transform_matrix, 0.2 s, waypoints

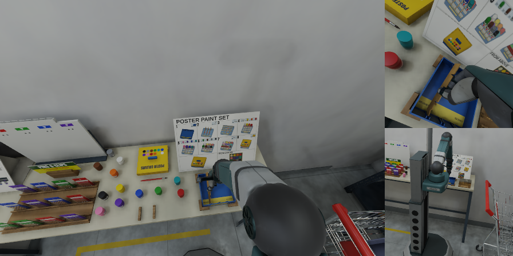R 72 481 40, -11 -47 -88, 16 86 -48, 0, tips 32 46 121, 21 45 120, 5 40 64. Base. Head 83 52. Camera -52 248 825, 8 62 -78, 99 -12 0
matrix: -0.981 0.160 -0.108 0.072 0.192 0.862 -0.469 0.481 0.018 -0.481 -0.877 0.040; gripper: 0.000; thumb: 0.032 0.046 0.121; index: 0.021 0.045 0.120; middle: 0.005 0.040 0.064
base: 0.000 0.000 0.000
head: 1.448 0.899

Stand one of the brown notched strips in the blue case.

matrix: -0.983 0.154 -0.104 0.074 0.185 0.862 -0.472 0.481 0.017 -0.483 -0.876 0.039; thumb: 0.011 0.053 0.118; index: 0.021 0.044 0.119
